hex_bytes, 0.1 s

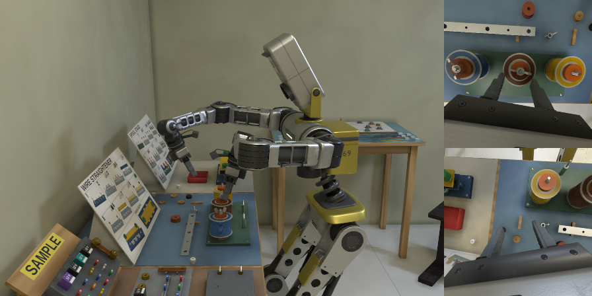R -136 586 1699, 41 90 13, 30 0 -95, 59. L 5 611 1513, -27 96 5, 20 0 98, 53. Base. Camera 733, -1 28 96, 100 2 0

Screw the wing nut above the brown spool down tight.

8008008008008008007667DF78B7F880671A7FD838800800800
